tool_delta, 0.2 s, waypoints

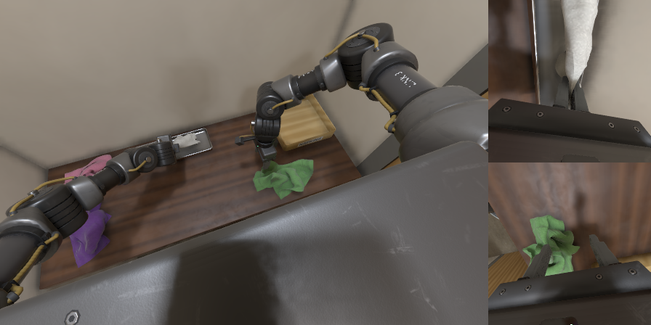R 67 719 392, -1 100 0, -33 0 94, 70. L -306 758 463, -21 78 59, -16 -62 76, 6. Base. Camera 820, 0 89 46, 100 0 0

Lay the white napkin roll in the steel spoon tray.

R500500500 L500500505496500500499
